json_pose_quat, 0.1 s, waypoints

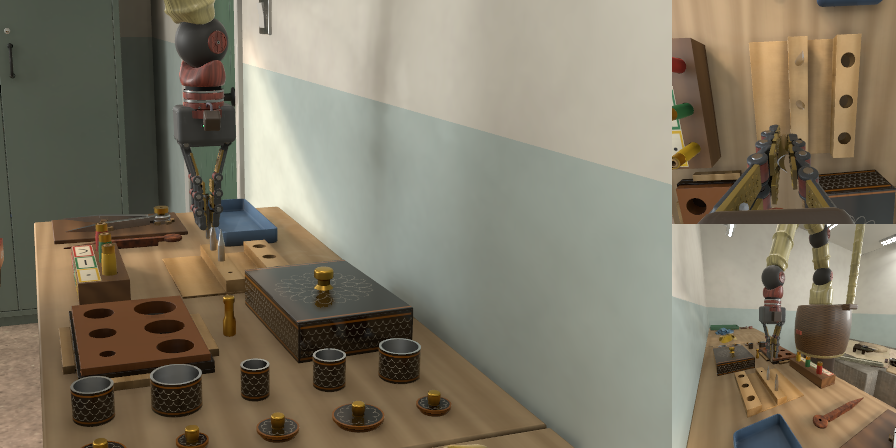R 491 267 114, 1 0 -100, 100 8 1, 8. Camera 345 -1112 449, 25 94 -25, 97 -25 1
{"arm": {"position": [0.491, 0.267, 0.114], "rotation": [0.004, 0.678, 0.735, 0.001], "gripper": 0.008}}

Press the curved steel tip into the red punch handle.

{"arm": {"position": [0.432, 0.324, 0.133], "rotation": [0.000, 0.680, 0.733, -0.002], "gripper": 0.000}}
